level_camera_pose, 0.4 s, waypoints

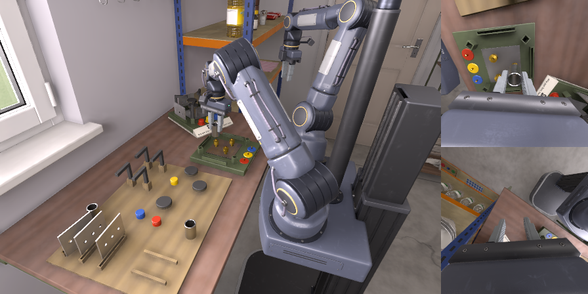R 301 368 1162, 0 100 0, 29 0 -96, 40. L -10 499 920, 0 100 0, -82 0 57, 30. Base. Camera 1482, 1 54 84, 100 -2 0
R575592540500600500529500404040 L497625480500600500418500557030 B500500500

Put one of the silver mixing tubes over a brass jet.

L498628482500600500417500556000
